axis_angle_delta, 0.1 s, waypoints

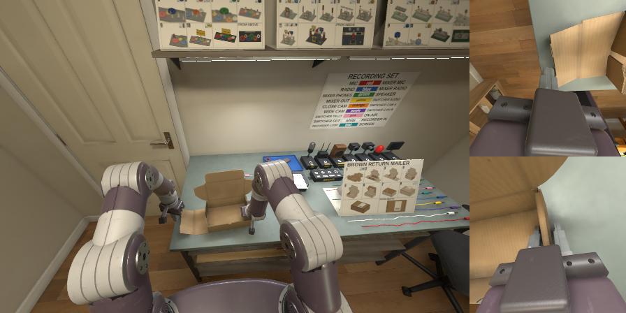R 495 -116 24, 57 4 -82, 8 -100 1, 26. L 452 247 70, -1 3 -100, -29 -96 -3, 0. Base. Head -5 40. Camera 27 -6 796, 77 -7 -64, -8 -100 0

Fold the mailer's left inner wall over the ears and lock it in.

right position: -0.1 -0.1 -0.5; rotation: -0.02 -0.99 0.13 0.9
left position: 0.1 0.4 -2.7; rotation: 0.07 -0.03 1.00 18.1; gripper: 0.1
base: 0.0 0.0 0.0
